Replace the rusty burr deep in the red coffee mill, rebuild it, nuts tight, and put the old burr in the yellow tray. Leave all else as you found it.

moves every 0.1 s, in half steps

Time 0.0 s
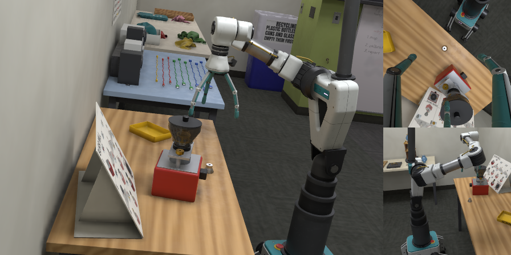C519 R535620664500600500525500403175t500404700i583548700m417548700e544561754

R502498498
R507496510t500506500i495497500m505497500
R512494527t500512500i490494500m510494500
R515492541t500512500i490494500m510494500
R515490541t500511500i491495500m509495500
R512492531t500505501i493496502m507496502
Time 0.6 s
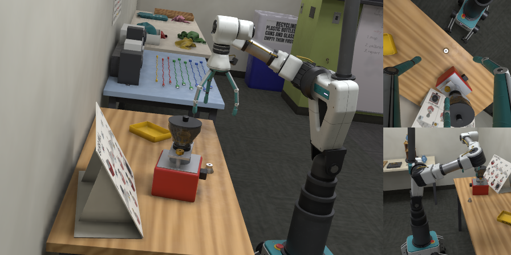C519 R537619669500600500525500403151t500418700i571541700m429541700e545561759

Rt500524503i469482503m531482503
Rt500503499i498499499m502499499
Rt500496499i505503498m495503498
Rt500490498i514508497m486508497
hold
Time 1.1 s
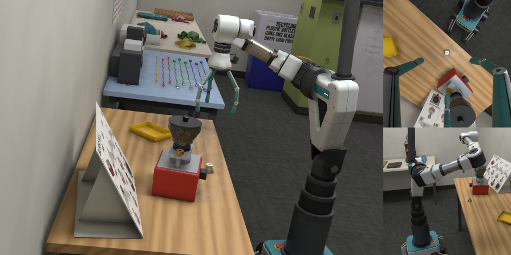C519 R537619671500600500525500403138t500423700i565537700m435537700e545561761

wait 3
R504496498
hold
hold
R504496498
hold
hold
R504496498
R504488498500500502500e496508498
R504474498e496510498
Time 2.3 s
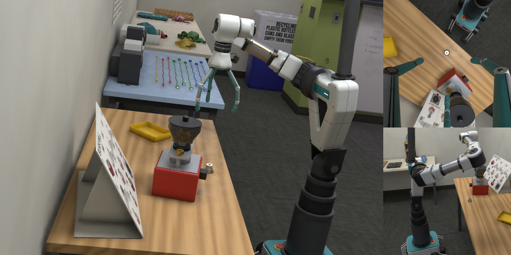C519 R538618671500600500525500403139t500424700i566538700m434538700e545561761

R504458500e496506496
R506444500e498498494
R504436500e501488492
R504446498e502484494
R502446498e506478496
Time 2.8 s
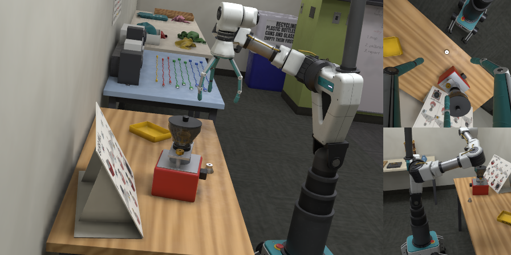C519 R538608671500600500525500403139t500424700i566538700m434538700e545559759

R502448498e506474496
R502440500e506466494
R504440498e508464497
R502436498e506462494
R502436498e506462494
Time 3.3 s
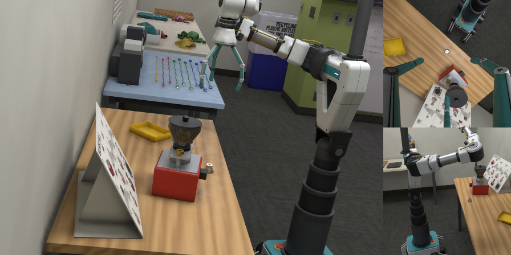C519 R538596671500600500525500403139t500424700i566538700m434538700e547553758

R502436498e506460494
R502440498e504462496
R502440498e504464496
R502440498e502464494
R502444498e502468494
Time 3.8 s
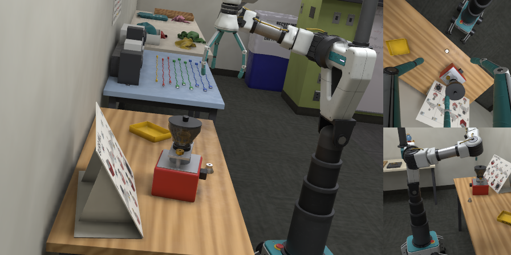C519 R538584671500600500525500403139t500424700i566538700m434538700e548545756

R502452498e500472494
R502466498e500486496
Re498502496
hold
hold
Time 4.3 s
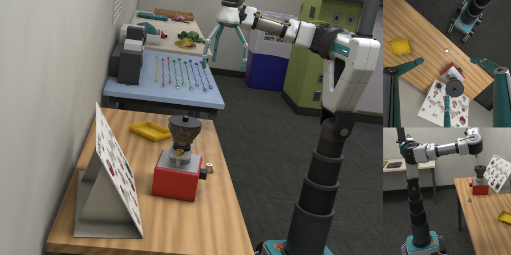C519 R537580671500600500525500403139t500424700i566538700m434538700e548542755

hold
hold
hold
B503504500
B508513500
B516525500
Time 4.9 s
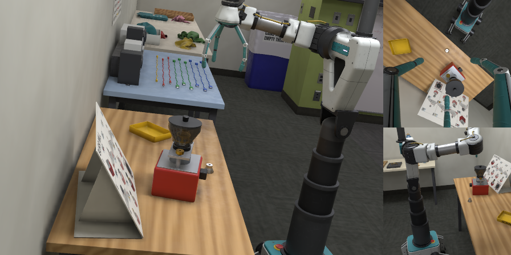C519 R537579670500600499525499403139t500424700i566538700m434538700e547542752

B523537500
B529546500
R503498486502500500500 B532552500
B534554500
B534553500
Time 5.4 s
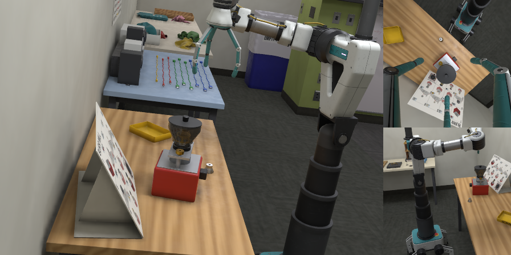C519 R529579642500600500525500403139t500424700i566538700m434538700e539542724

B532549500
B528542500
B522533501
B515522501
B507510500
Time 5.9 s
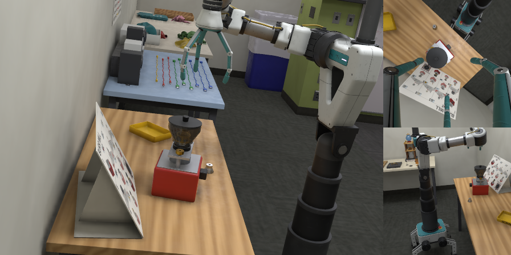C519 R521580619500600501525501403139t500424700i566538700m434538700e531542704

hold
R503496512
hold
hold
hold
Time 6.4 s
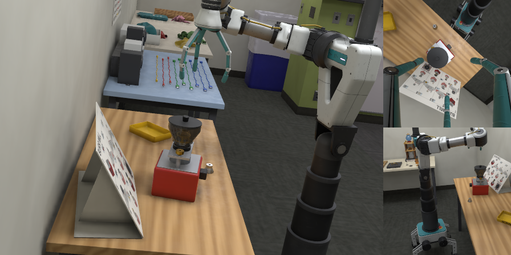C519 R520579620500600500525500403139t500424700i566538700m434538700e531542704

R505498492
hold
hold
hold
hold
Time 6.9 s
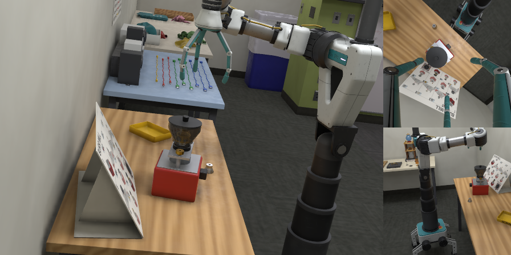C519 R521579619500600500525500403139t500424700i566538700m434538700e531542703

R495502514e504492522
R484510529e509478543
R475542544e515472567
R471576550500500500500e517476577
R475608546e513506569
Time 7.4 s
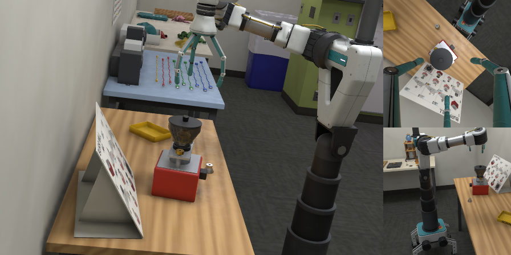C519 R517587626500600500525500403139t500424700i566538700m434538700e532539711

R479624540e508534558
R486620529
R490604523
R495576514
R499550508
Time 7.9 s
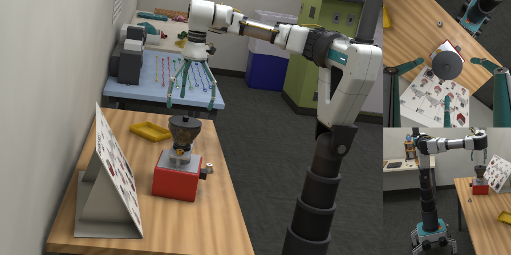C519 R514608631500600500525500403139t500424700i566538700m434538700e533546719

R500528502
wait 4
R504498500
hold
hold
hold
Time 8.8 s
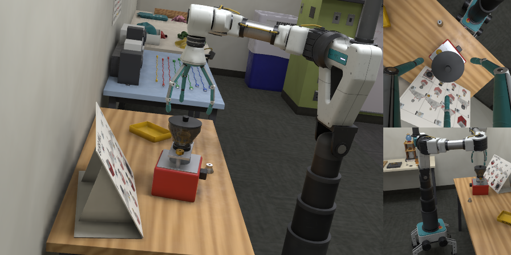C519 R513610632500600500525500403139t500424700i566538700m434538700e534548720

R506514500
R508530501
R510550501
R508558501
R506562500
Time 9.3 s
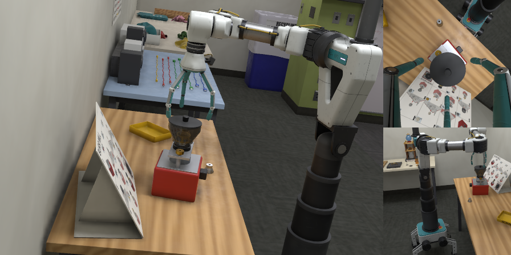C519 R514616632500600500525500403139t500424700i566538700m434538700e534552721

R506562500
R504552500
R504538498
R504520498
hold
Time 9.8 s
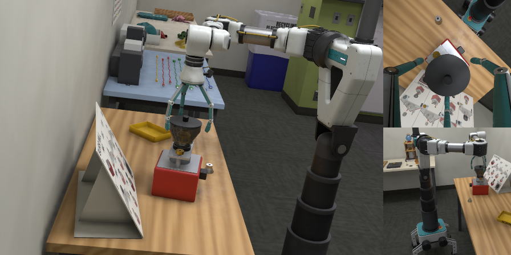C519 R514626632500600500525500403139t500424700i566538700m434538700e534557722

hold
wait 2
Rt500504500i496498500m504498500
R502498498
Rt500504500i496498500m504498500
Rt500504500i496498500m504498500
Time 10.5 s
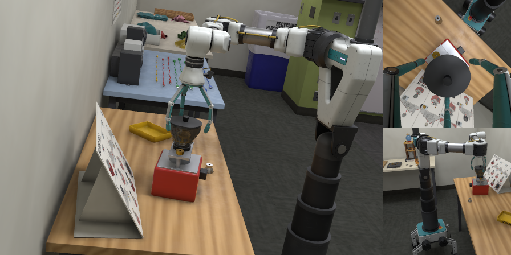C519 R515627632500600500525500403131t500428700i562536700m438536700e534557722

Rt500504500i496498500m504498500
Rt500504500i496497500m504497500
Rt500504500i496497500m504497500
Rt500504500i496497500m504497500
Rt500504500i495498500m505498500
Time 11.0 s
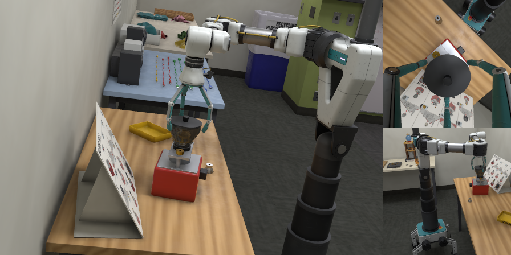C519 R514627632500600500525500403117t500435700i556532699m444532699e534557722

Rt500504500i495498500m505498500
Rt500504500i495498500m505498500
Rt500504500i496497500m500499500
Rt500504500i496497500
Rt500504500i500500501
Rt500501500i499499500m502499500
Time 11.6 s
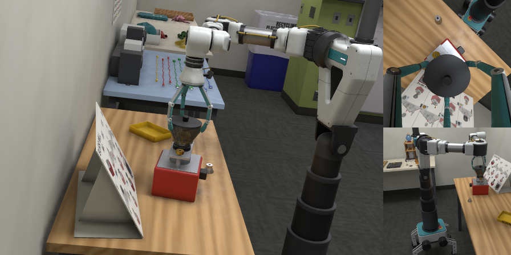C519 R514627632500600500525500403105t500442700i550529700m448530699e534557722

Rt500508500i488493500m513493500
Rt500516499i476486498m523487499
Rt500523498i470483496m530483497
R502488500
R502472498t500521498
R501456482i471483496e495474486
R501450452e487470455
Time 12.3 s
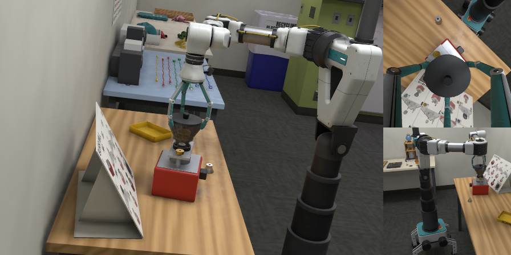C519 R514623631500600500525500403103t500444699i549529700m449530699e534556721

R498454412e480470419
R493464372
R491490348
R493526342
R494568358
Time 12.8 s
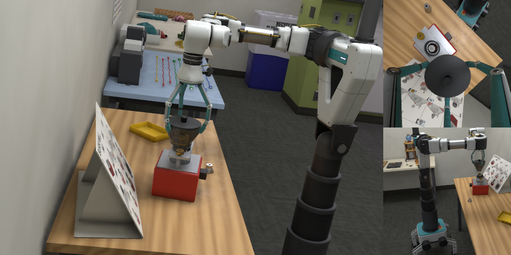C519 R513621607501600501525501403103t500444699i549529700m449530699e530552699

R496606382
R497636408e508570411
R497652428e513580431
R498654444e516580439
R499644454e518576447
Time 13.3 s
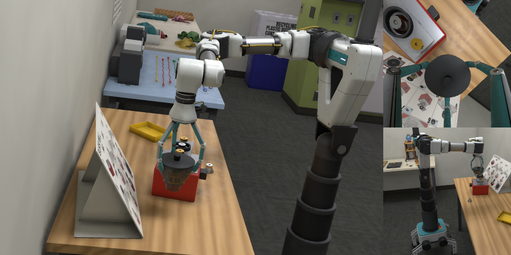C519 R512648590501600501525501403103t500444699i549529700m449530699e532565680

R499622464
R500594474
R501568482
R501546490
R504530496
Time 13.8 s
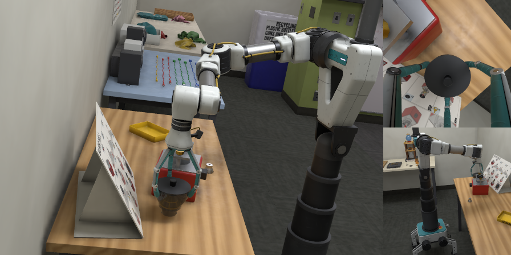C519 R511664585500600501525500403103t500444699i549529700m449530699e535575673

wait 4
Rt500515499i478487497m522487498
Rt500505500i492496500m507495500
Rt500499500i501500500m499500500
Rt500499500i501501500m499501500
Rt500499500i502501500m499501500
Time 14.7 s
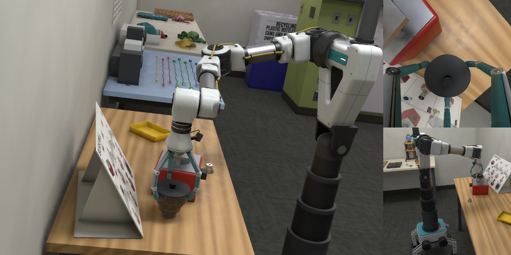C519 R511666585500600500525500403107t500441699i551530700m446531699e535577673

Rt500498500i502501500m499501500
Rt500493500i505502500m496503500
Rt500487500i509505500m491505500
Rt500485500i513507500m487507500
Rt500489500i511506500
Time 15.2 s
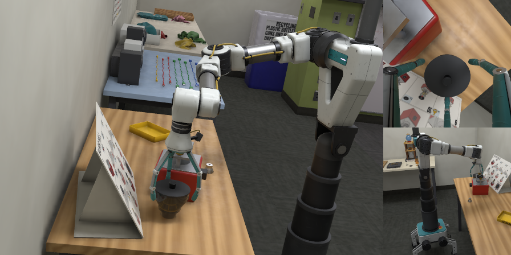C519 R511666585500600500525500403136t500426699i563537700m435538700e535576673

Rm496502500
hold
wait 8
R502494498
R502478498
R502460498
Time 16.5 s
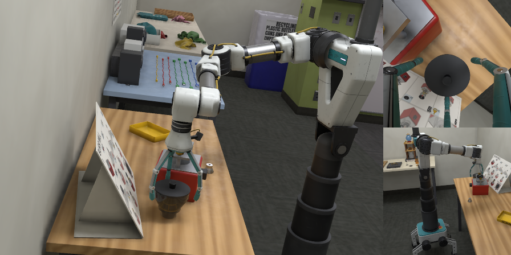C519 R511664585500600500525500403142t500423699i567539700m433539700e535576673

R502442500
R502432500
R502438500
R504452498
R504472498e496478496
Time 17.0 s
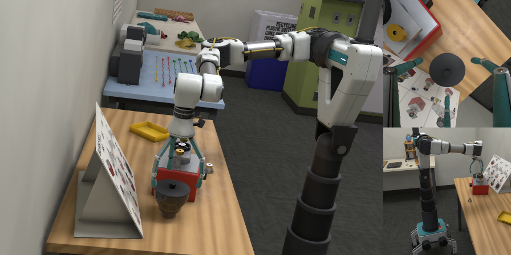C519 R512654585500600500525500403142t500423699i567539700m433539700e533571674

R502484498e498486498
hold
hold
hold
R502478500500520500500t500504501i498499500m502499500
R502456502500544500500t500509501i494496500m507496500
